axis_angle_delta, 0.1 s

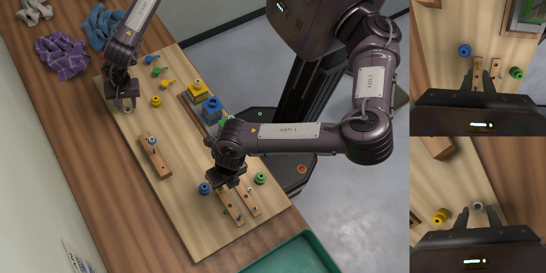R 615 -179 70, 1 0 -100, 93 -38 0, 42. L 486 252 117, 0 -1 -100, -100 -1 0, 22. Base. Camera 770 558 1168, -26 -40 -88, -86 50 3

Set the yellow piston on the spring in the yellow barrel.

right position: 0.0 0.0 0.0
left position: 0.0 0.0 -0.2; rotation: 0.66 -0.71 0.25 0.2
base: 0.0 0.0 0.0
